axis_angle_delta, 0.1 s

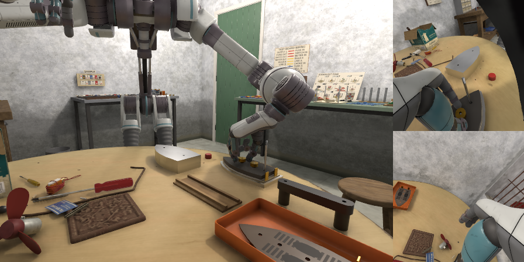R 614 -213 421, 0 0 -100, 100 0 0, 119, tips 21 -14 152, 30 130 154, 6 130 155. L 582 271 53, -27 7 -96, 20 98 1, 12, tips 22 -36 153, 24 -80 155, 9 -55 79. Base. Camera 1235 -54 291, -95 25 -21, 25 97 0

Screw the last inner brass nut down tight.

right position: -0.2 0.1 0.1; rotation: -0.81 -0.59 0.00 0.1; index: 0.0 0.0 0.0; middle: 0.0 0.0 0.0
left position: -0.1 0.3 0.1; rotation: -0.03 -0.03 1.00 29.0; gripper: 1.7; thumb: 0.0 0.4 -0.1; index: 0.0 -0.3 0.0; middle: 0.0 0.0 0.0
base: 0.0 0.0 0.0
